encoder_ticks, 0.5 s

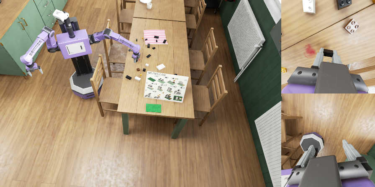R joints 164 -14 -44 105 48 -87 -22, 398 -431 958, 0 0 -100, 0 -100 0, 94. L joints 138 21 -50 80 43 -71 -13, 410 633 801, -1 0 -100, 49 -87 0, 30. Torso joints 551. Base. Camera 1845 95 2431, -50 22 -84, 35 94 4
3915,1887,1552,3247,2590,1053,1796,94,3621,2282,1477,2955,2533,1236,1897,30,551,0,0,2048

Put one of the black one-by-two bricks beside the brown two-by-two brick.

3915,1887,1552,3247,2590,1052,1797,94,3516,2320,1530,2835,2562,1224,1961,0,551,0,0,2048
